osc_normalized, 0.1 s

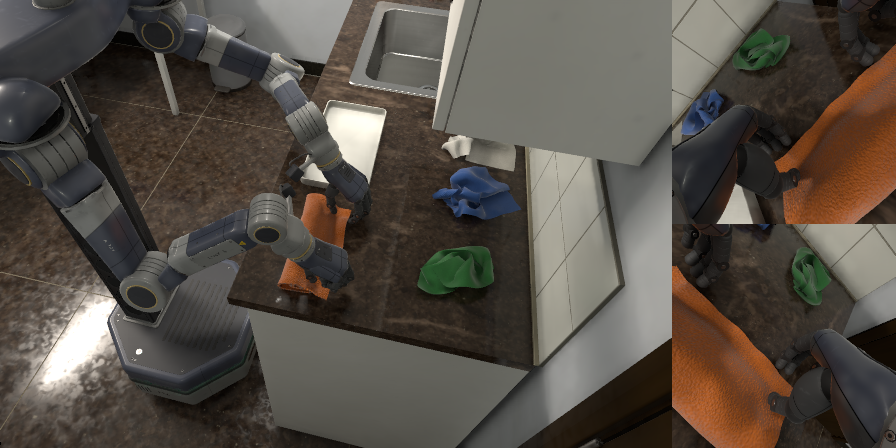R 548 -160 933, -7 -1 -100, 97 24 -7, 32, tips 15 24 124, 23 70 125, 6 71 126, -10 40 66, -22 39 60. L 547 21 933, -7 1 -100, -97 21 7, 32, tips 15 -24 124, 21 -71 125, 4 -71 125, -12 -72 122, -27 -74 109. Base. Camera 658 -655 1761, -11 61 -79, 97 23 3

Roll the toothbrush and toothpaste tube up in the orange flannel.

[0.001, 0.003, -0.012, 0.000, 0.000, 0.000, 0.33, 0.000, 0.000, 0.000, 0.000, 0.000, 0.000, 0.000, 0.000, 0.000, 0.000, 0.000, 0.000, 0.000, 0.000, 0.000, 0.000, 0.000, -0.007, 0.000, 0.000, 0.000, 0.29, 0.000, 0.000, 0.000, 0.000, 0.000, 0.000, 0.000, 0.000, 0.000, 0.000, 0.000, 0.000, 0.000, 0.000, 0.000, 0.000, 0.000, 0.000]
